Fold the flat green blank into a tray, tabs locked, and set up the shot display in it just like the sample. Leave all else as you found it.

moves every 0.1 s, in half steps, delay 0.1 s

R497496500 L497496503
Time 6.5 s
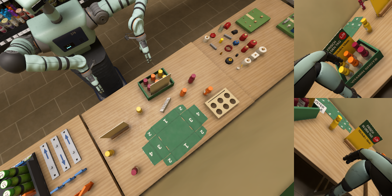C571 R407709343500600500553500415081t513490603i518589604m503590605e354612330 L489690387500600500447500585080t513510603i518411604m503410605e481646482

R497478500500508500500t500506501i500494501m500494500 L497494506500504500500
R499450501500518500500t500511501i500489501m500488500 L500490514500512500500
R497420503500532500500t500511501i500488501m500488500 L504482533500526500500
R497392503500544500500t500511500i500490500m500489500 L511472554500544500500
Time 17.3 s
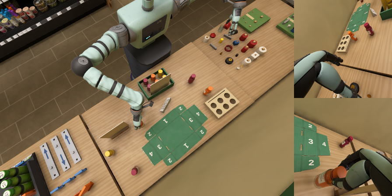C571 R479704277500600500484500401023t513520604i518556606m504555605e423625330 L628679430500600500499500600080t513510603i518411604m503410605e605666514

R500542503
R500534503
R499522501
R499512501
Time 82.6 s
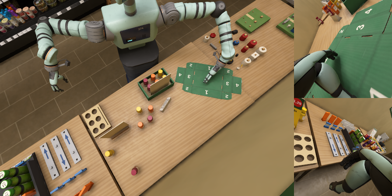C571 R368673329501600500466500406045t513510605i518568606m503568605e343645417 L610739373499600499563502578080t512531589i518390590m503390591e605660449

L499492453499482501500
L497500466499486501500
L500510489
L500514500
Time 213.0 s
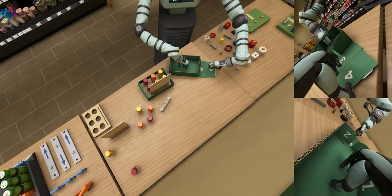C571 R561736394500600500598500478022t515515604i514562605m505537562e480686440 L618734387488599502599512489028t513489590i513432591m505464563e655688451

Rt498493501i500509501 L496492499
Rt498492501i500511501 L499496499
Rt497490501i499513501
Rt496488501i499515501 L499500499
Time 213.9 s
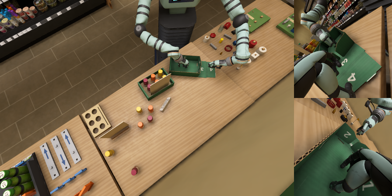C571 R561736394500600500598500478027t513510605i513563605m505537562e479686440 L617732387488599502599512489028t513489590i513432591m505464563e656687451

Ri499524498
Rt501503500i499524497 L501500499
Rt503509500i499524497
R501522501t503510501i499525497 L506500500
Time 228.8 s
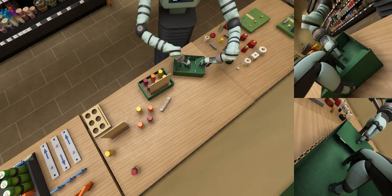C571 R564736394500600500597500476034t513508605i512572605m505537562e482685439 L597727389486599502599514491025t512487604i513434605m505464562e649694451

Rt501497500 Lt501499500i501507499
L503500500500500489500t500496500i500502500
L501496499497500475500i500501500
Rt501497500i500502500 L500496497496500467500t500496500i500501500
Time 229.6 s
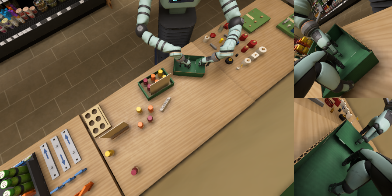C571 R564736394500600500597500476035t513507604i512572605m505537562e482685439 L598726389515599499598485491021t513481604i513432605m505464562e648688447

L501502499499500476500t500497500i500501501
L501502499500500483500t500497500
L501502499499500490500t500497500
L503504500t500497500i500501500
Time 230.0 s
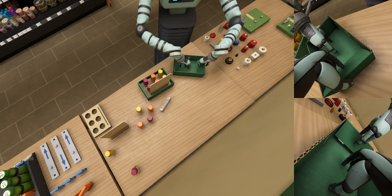C571 R564736394500600500597500476035t513507604i513572605m505537562e482685439 L598726389532595497594467491017t513477604i513431605m505464562e646685444

L504502499t500497500i500500499
Li500500499
L504500499t500497500i500501500
Lt500497500i500501501
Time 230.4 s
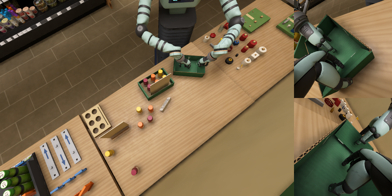C571 R564736394500600500597500476035t513507604i513572605m505537562e482685439 L598726389534594497594466491014t513474604i513430605m505464562e646685444

Li500501501
Lt499497500
L504502499t499497500i500501500
L504502499503500506500i501500500
L504502499503500514500t500497500i501500500
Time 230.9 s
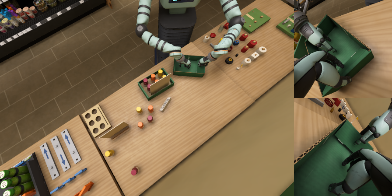C571 R564736394500600500597500476035t513507604i513572605m505537562e482685439 L599726389534594497594466491010t512470604i512429605m505464562e646685444

L507502499503500523500t500497500i500501500
L507500499501500527500t500496500i499500500
L504500499501500521500t500496500
Lt500498499i500504500
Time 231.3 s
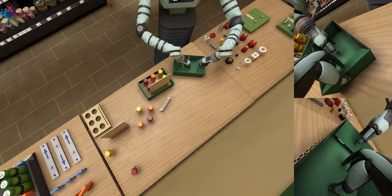C571 R564736394500600500597500476035t513507604i513572605m505537562e482685439 L599726389518598499598482491009t512467605i513427605m505464562e648687447

Lt501495498i501509500m500500499
L500500500i501510500m500500498
Rt500497500
Lt501494498m500500498
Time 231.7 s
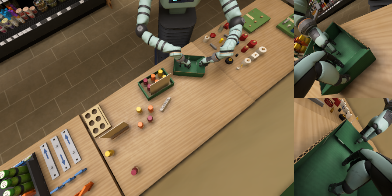C571 R564736394500600500597500476035t513507604i513572605m505537562e482685439 L599726389516599499598484491007t513466604i513429605m505464561e649688447

Lt501493497i501509499m500500498
Ri500503501 L500500500499500499500t501492497i501510499
L499498499499500493500t501491496i501511499
L497498500499500487500t501490496i501512499m500500499
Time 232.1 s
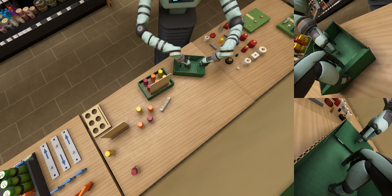C571 R564736394501600500597499476035t513507604i513572605m505537562e482685439 L599726389517599498598483491005t513465604i513431605m505464559e649688447

Ri500504500 L494496500499500484500t501489496i500512499
L494496500500500483500t501488496i500513499m500500499
L494500500499500482500t502486494i501513498m500500499
Rt500498500 L496500499499500484500t502483493i501514498m500500499
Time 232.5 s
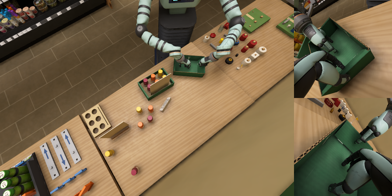C571 R564736394501600500597499476035t513507604i513571606m505537562e482685439 L599726389529596498595471491004t513465604i513434605m505463558e648686445

L497498500500500492500t502481493i502514498m500500499
Lt502480492i501514498m500500499
Ri500505500 Lt502480491i501514497
L500498500500500503500t503479490i502515497m500499499
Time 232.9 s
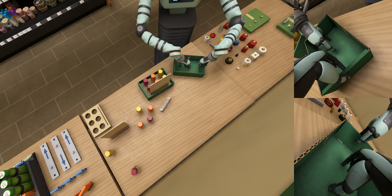C571 R564736394501600500597499476035t513507604i513571606m505537562e482685439 L599726389534594497594466491001t513464604i513437605m505463557e646685444

L500498500501500510500t503478489i502516496
L501498499503500520500t503478489i502517496m500500499
L503498500503500528500t503477488i502518495m500500499
L503498500501500527500
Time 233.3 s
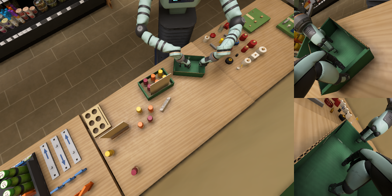C571 R564736394501600500597499476035t513507604i513572606m505537562e482685439 L600726389524597498597476491000t513463604i513438605m505463556e648686445

Rt500499501 L500498500501500516500t503476487i502519495m500500499
hold
Ri500506499 Lt504475486i503521494m500500499
hold
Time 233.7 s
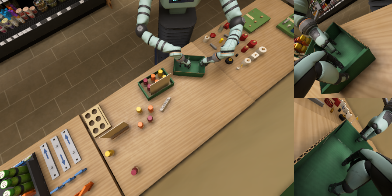C571 R564736394500600500597500476035t513507605i513571606m505537562e482685439 L600726389515599499599485491000t512462603i513439605m505463555e649688448

L499500499500500508500t505474485i503522493m500500499
L506506500503500528500t504473484i502523492
L511510500506500545500t504472484i502524492m500499499
L511512500504500550500
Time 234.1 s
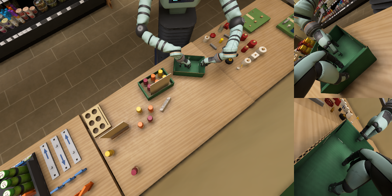C571 R564736394499600500597501476035t513507605i513572605m505537562e482685439 L600727389500600501600500491000t513460603i513439605m505463554e650690449

L507512499503500542500t504475485i503526491
Rt500498499 L501514499t504478486m500500499
Ri501505501 L497514500501500499500
L494514500499500479500t504481489i504530490
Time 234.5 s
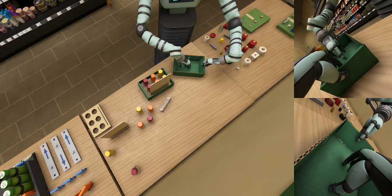C571 R564736394499600500597501476035t512507604i512572605m505537562e482685439 L601728389477597502597523491000t512456601i513436605m505462553e650694452

Rt500498500 L493516499497500466500
L492518500497500460500t504479487i503529490
L492522503499500459500
L496524504499502462500
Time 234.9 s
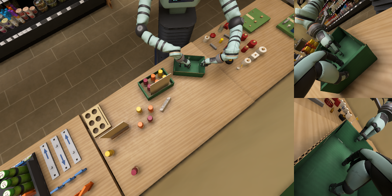C571 R564736394501600500597499476035t512507604i512572606m505537562e482685439 L601727388501600500600499491000t514459602i517437605m505462552e650691450

L499526501499502465500
Rt501497501 L501528501499502470500
L504528501500500477500
Lt504472484i500525493
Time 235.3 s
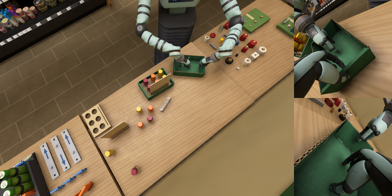C571 R564736394500600500597500476034t512509604i512574606m505537562e482685439 L600727389521598497597478492000t513463604i516439604m505462552e648687447

Rt501495500i502503500 L511530500501502493500
hold
Ri502502500
Rt502494500
hold
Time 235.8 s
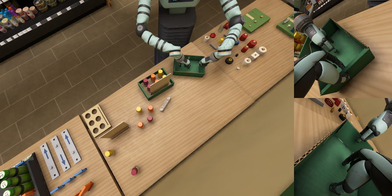C571 R564736394500600500597500476034t512508604i512573605m505537562e482685439 L600727389523597497597477491000t513463604i515439604m505462552e648687446

Ri502501500
Rt502494500
L510530499501500496500t504474486i501521494
Rt502494500 L511528497501500504500t503479490i500516497
Rt502494500i502501500 L511526497504500513500t502482492i500513498
L511526497503498514500t502485494i500510499
Rt502494500i502501500 L510526499501498513500t502487495i500509500
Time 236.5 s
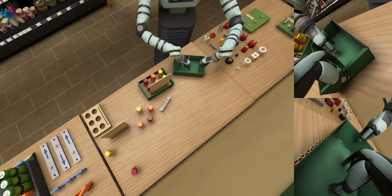C571 R564736394500600500597500476035t512507604i512573605m505537562e482685439 L600727389516599499598484490000t512463604i514439604m505462552e649688447

L508526500501500507500t502488495i501508499
Ri502501501 L507526499501500501500t502489496i501508500
L504524499501500499500t502490496i501508499
hold
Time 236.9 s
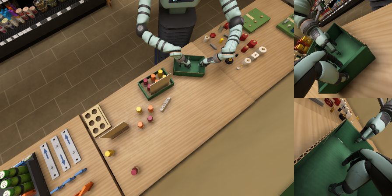C571 R564736394500600500597500476035t513507604i513572605m505537562e482685439 L600729389508600499599492491000t513462603i513436604m505462552e650690449

Lt501491496i500509499
Rt501497500 Li500508500
Lt501491497
Rt500499500
Rt500501500 L506516500t502486494i501513498m500500501
L503510500t503477488i502524494
Rt499502500 L503504500t504472484i503529491
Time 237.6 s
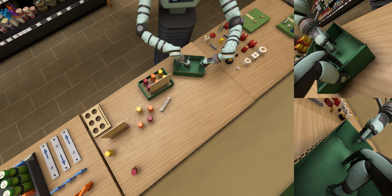C571 R564736394501600500597499476039t514503604i513573605m505537562e482685439 L600729389508600499599492491001t513462604i513435605m505462552e649690449

Ri501500501 L503500500t504471484i504529491
Rt499503501 L501498499t505471483
Rt499504501 L501496499500500497500
Rt498505500 L501496499500500494500
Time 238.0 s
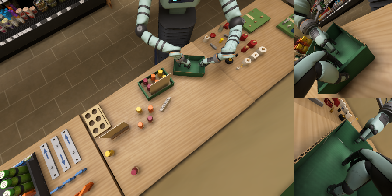C571 R564736394501600500597499476039t514503604i513572606m505537562e482686439 L600729389509600499599491491000t512462604i513437605m505462553e650690449

Rt498506500
L501496501499500496500
Rt498506500 L501496501500500494500
Rt498506500 L503498500500500494500
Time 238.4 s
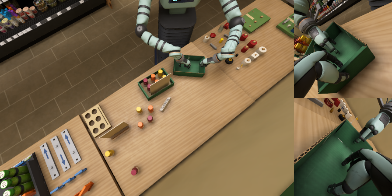C571 R564736394501600500597499476037t514505604i513572606m505537562e481685439 L600728389512599499599488491000t513461604i514437605m505462553e650689448

Ri500500499
hold
Rt499505500 L503498500
Ri500499500
